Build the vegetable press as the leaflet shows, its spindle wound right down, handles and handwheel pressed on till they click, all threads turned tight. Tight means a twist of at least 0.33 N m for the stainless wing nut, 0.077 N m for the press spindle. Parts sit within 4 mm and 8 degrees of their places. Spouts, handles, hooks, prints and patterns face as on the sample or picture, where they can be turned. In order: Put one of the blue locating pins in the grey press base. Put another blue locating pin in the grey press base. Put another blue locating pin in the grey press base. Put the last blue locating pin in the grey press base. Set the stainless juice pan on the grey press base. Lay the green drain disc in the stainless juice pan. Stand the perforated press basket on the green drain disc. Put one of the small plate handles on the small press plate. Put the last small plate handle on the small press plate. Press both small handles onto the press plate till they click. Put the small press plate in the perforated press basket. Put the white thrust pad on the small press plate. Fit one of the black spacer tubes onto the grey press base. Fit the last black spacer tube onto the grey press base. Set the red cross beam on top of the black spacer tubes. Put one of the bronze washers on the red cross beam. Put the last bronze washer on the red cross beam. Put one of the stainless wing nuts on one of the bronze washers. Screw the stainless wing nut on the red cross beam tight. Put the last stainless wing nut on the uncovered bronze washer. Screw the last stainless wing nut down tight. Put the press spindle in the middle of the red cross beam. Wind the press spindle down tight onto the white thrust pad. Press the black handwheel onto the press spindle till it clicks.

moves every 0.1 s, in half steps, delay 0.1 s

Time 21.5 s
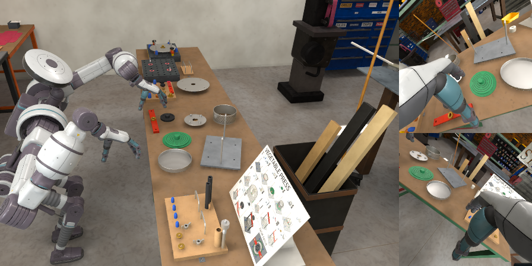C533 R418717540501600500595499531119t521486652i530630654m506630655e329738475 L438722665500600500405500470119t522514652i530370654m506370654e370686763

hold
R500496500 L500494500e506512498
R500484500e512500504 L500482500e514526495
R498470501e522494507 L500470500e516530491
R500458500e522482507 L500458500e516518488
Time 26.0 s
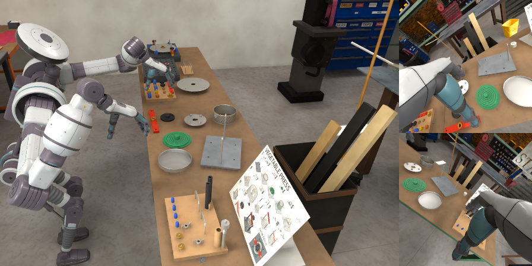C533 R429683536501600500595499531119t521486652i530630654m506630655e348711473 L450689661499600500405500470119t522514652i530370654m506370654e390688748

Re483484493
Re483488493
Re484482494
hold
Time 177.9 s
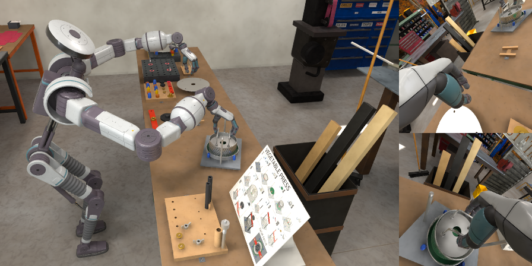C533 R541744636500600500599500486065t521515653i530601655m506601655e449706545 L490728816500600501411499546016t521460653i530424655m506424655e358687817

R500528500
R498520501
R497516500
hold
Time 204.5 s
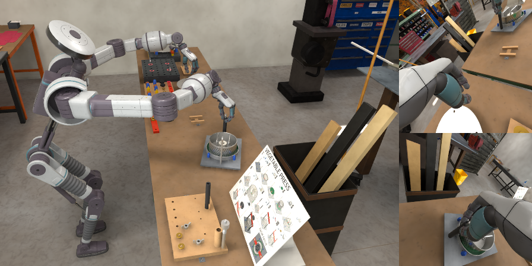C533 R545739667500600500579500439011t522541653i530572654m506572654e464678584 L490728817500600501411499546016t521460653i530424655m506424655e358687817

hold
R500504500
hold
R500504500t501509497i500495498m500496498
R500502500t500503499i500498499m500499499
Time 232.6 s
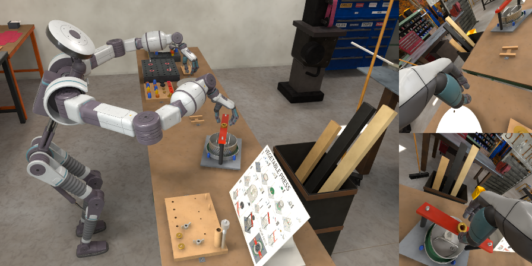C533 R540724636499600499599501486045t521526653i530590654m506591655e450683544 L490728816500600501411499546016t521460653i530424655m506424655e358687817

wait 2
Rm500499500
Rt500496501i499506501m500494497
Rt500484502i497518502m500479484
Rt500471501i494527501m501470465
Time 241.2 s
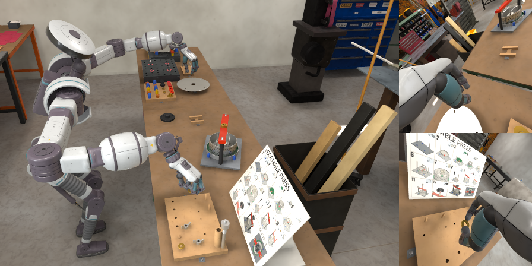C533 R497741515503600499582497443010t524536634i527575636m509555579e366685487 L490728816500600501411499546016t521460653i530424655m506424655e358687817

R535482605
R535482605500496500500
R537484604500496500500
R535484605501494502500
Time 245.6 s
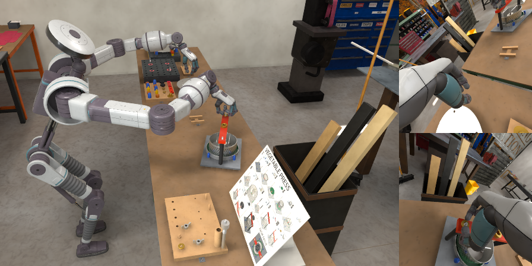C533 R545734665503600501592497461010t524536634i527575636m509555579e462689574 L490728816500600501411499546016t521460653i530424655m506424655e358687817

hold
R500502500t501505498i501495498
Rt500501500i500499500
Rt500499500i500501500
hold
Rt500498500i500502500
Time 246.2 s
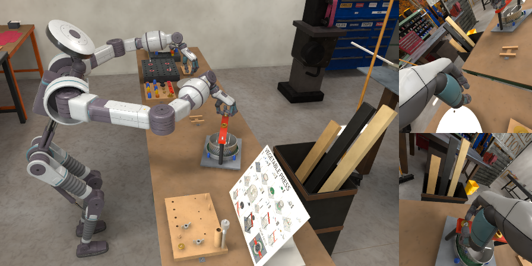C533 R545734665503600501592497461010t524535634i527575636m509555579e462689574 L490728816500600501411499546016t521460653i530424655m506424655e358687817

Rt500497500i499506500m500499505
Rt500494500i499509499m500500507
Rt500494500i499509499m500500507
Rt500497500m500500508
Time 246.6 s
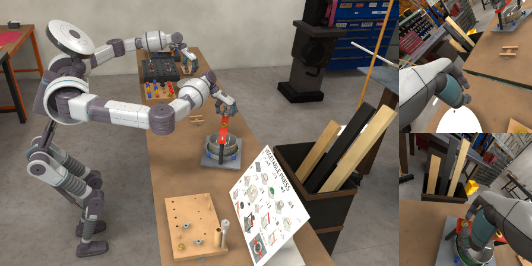C533 R545734665503600501592497461016t524532634i526581636m509554583e462689574 L490728816500600501411499546016t521460653i530424655m506424655e358687817

R500498500t500500499m500500506
R500482500m500500505
R499462498t500499499i500502500e500476500
R497446490t500499500e498468494
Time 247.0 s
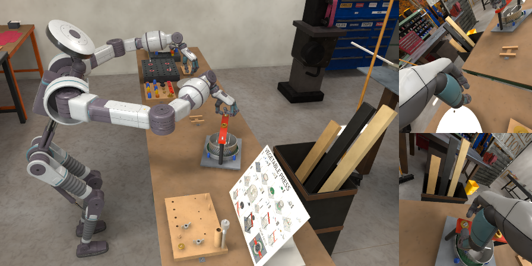C533 R545733665503600501592497461021t524529633i525587635m509555591e462689574 L490728816500600501411499546016t521460653i530424655m506424655e358687817

R491442474
R482456444
R475472412
R469492394e463498406
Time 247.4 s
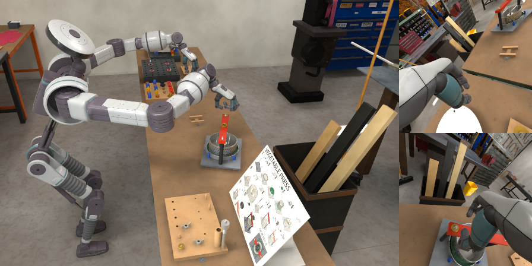C533 R544722660504600501592497461023t524528633i525588635m509555592e461684569 L490728817500600500411500546016t521460653i530424655m506424655e358687817

R467502391e456498404
R467508391e451504403
R468514393498500501500e448508409
R468518393e444508410
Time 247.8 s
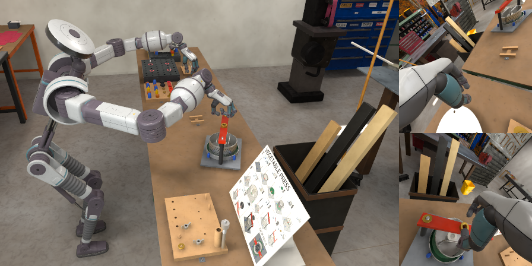C533 R537722637504600501592497461023t524528633i525588635m509555592e452684548 L490728816500600501411500546016t521460653i530424655m506424655e358686817

R469516394
R465524392500500503500
R469518394
R469522394
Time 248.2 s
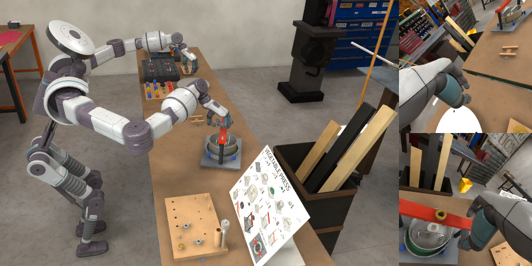C533 R531726615504600500592497462023t524528633i525588635m509555592e439686529 L490728817500600500411500546016t521460653i530424655m506424655e358687817

R468524395e424502427
R466522394e423498432
R466522394e420498436
R466526394
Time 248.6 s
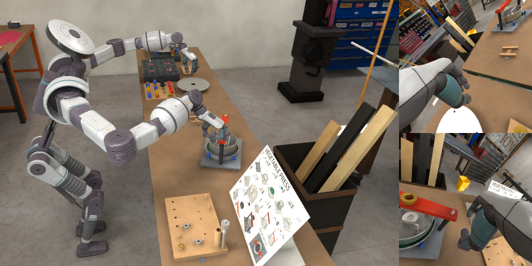C533 R525730592504600500592497462023t524528633i525588635m509555592e424687513 L490728817500600501411500546016t521460653i530424655m506424655e358686817

R469520394
R468522395
R466522394
R468520393
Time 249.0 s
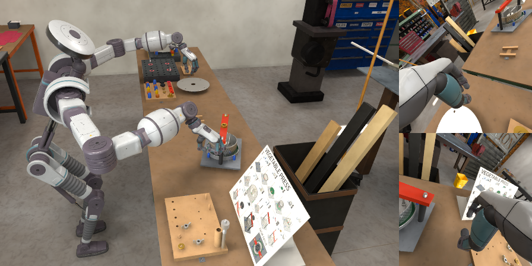C533 R518735570503600500592497462023t524528633i525588635m509555592e407688501 L490728816500600501411500546016t521460653i530424655m506424655e358687817

R469522394
R469522394
R466522394
R466520394
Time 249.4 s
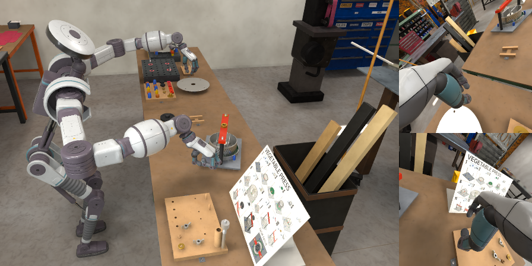C533 R512740548503600500592497462023t524528633i525588635m509555592e389687493 L490728816500600500411500546016t521460653i530424655m506424655e358687817

R469522394
R469522394e431496483
R468522395498500501500
R468522395
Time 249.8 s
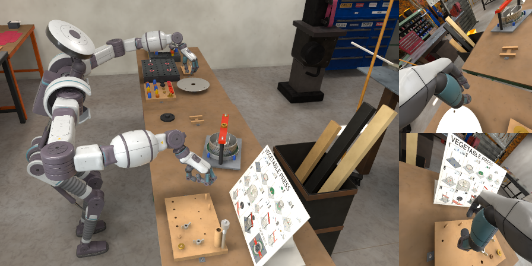C533 R506744526503600500592497462023t524528633i525588635m509555592e374685488 L490728817500600500411500546016t521460653i530424655m506424655e358687817

R466524394
R468524393
R469526394e452498495
R469528397e458504496
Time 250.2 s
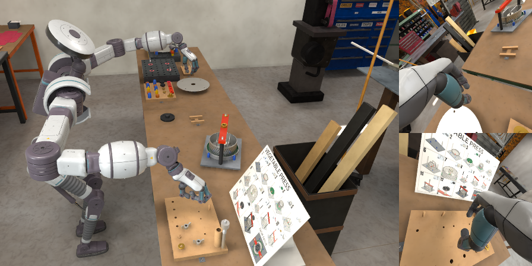C533 R500749503503600500592498462023t524528633i525588635m509555592e362683486 L490728816500600501411499546016t521460653i530424655m506424655e358687817

R469530397
R469536397
R469542402
R474550411
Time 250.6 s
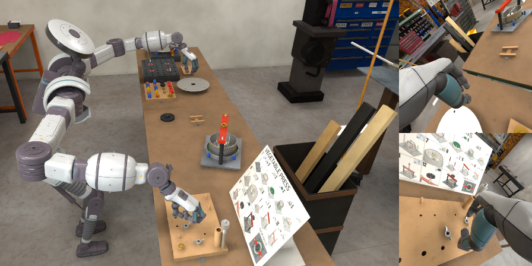C533 R494756481503600500592498462023t524528633i525588635m509555592e354683485 L490728816500600501411499546016t521460653i530424655m506424655e358686817

R477556423e493506500
R484552450
R493540476
R500520493
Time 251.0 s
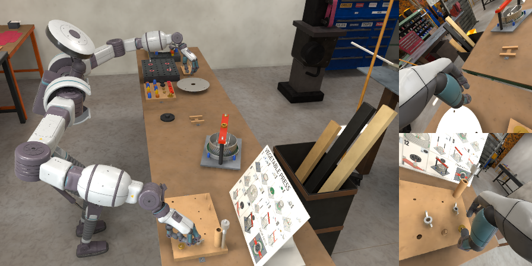C533 R489767466503600500592498462023t524528633i525588635m509555592e353684485 L490728816500600501411499546016t521460653i530424655m506424655e358687817

hold
hold
R498500501
hold
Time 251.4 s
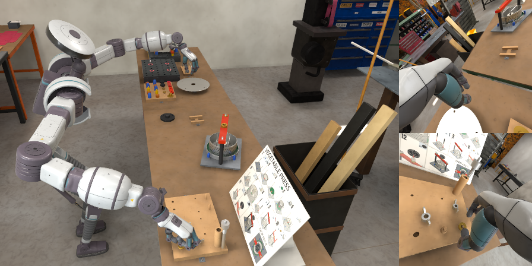C533 R489769465503600500592497462023t524528633i525588635m509555592e354684485 L490728817500600501411499546016t521460653i530424655m506424655e358687817

hold
R498508501
R498516501
R500518503
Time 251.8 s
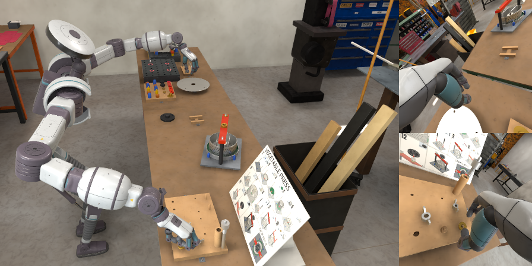C533 R489770465503600500592497461023t524528633i525588635m509555592e354683485 L490728816500600501411499546016t521460653i530424655m506424655e358687817

R501516502t500502500i500499500
R500510500t500505500i500495500
R499506498
Ri500495500
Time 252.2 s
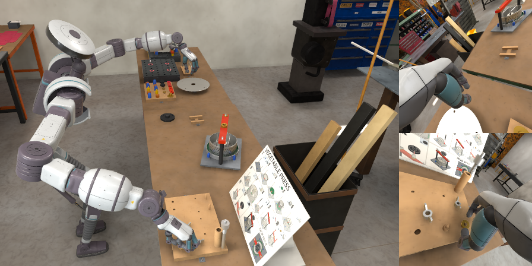C533 R489773465503600500592497461021t524530633i525587635m509555592e355683485 L490728816500600501411499546016t521460653i530424655m506424655e358687817

Ri501495500
Rt500501500i501495500
Rt500502500i501495500
Rt500503500i500496500
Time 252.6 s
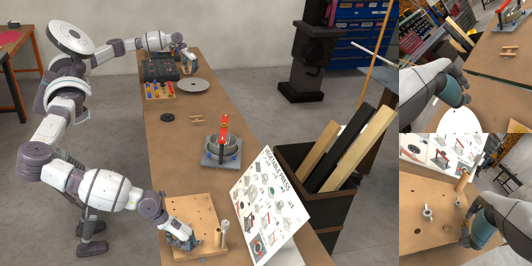C533 R489774465503600500592497461014t524534633i526580635m509555592e354683485 L490728816500600501411499546016t521460653i530424655m506424655e358687817

Rt500503500i500496500
Rt499501500i500496500
Rt500501499i500498499
Rt500502498i500498498m500500497
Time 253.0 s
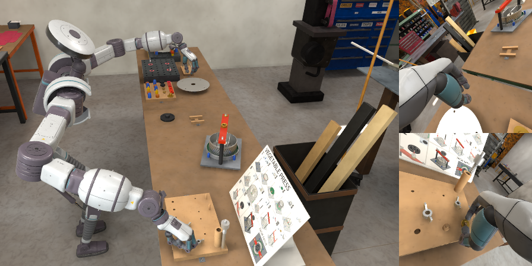C533 R489774465503600500592497461010t524535634i526577635m509555592e354683485 L490728817500600501411499546016t521460653i530424655m506424655e358687817

Rt501505498i501497498m500499496
R500500500
R500492500i501496499m500500497
R501484502i500495499m500500497
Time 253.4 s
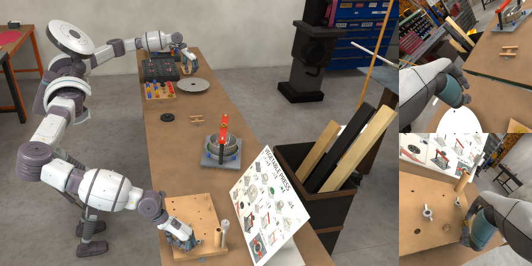C533 R489774465503600500592497461009t524536633i527577635m509554589e354683485 L490728816500600501411499546016t521460653i530424655m506424655e358687817

R502476506t500505499m500500497
R506470515t501506498i501494498m500500496
R514462541500496500500i501495498m500500496
R526460568500492500500t500503499m500500496e507504500
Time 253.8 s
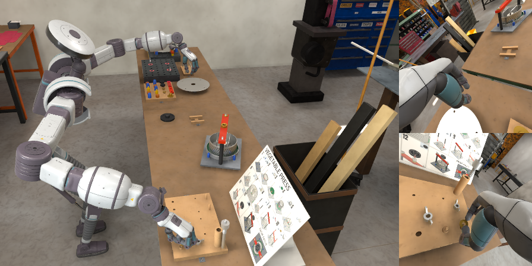C533 R489769466503600500592497461005t524539633i527573634m509554585e353683485 L490728816500600501411499546016t521460653i530424655m506424655e358687817

R532458587500490500500t500502500i500498500m500500497e510508500
R537460597500490500500t499498502i499501502m500500510
R537464601500488500500t499501502i500498502
R533472585500490500500t499504502i500497502
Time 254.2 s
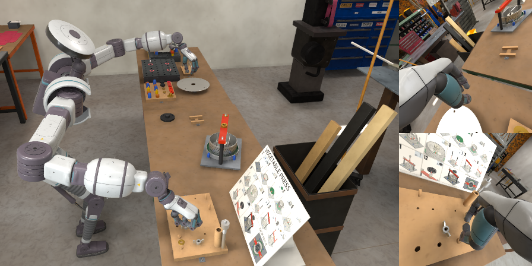C533 R495760483503600500594497467000t525542632i527570634m509554583e355684485 L490728816500600501411499546016t521460653i530424655m506424655e358687817

R517486544t500506500i501496500
Rt500506500i500496500
Rt500505500i500497500
Rt500504500i500498500
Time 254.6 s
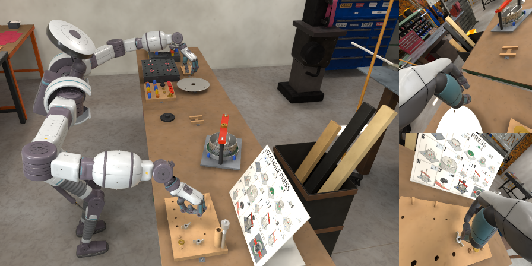C533 R499756494503600499596497471000t524546633i528567635m509554592e359683486 L490728817500600501411499546016t521460653i530424655m506424655e358687817

Rt500501500i500499500
Rt501502498i501496498
R498494497500494500500t500499499i500500499
R495486489500486500500t500491501i499510500
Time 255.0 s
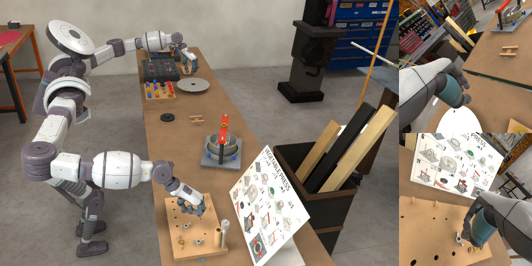C533 R499757494503600500596497472000t524549634i528566636m509554592e359683486 L490728816500600501411499546016t521460653i530424655m506424655e358687817

R489490478501478502500t500484502i497520500
R486500470501470502500t500482501i497520500
R485508469501464502500
R485514469500462500500t500494499
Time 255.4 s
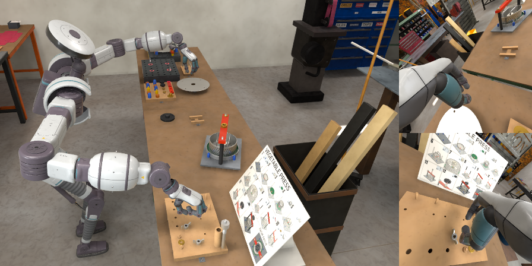C533 R497755490503600500599497486013t524535635i526582636m509554592e357683485 L490728817500600501411499546016t521460653i530424655m506424655e358687817

R486516470500464500500t500498499
R486518470501464502500
R486520470501464502500
R487520468500462503500
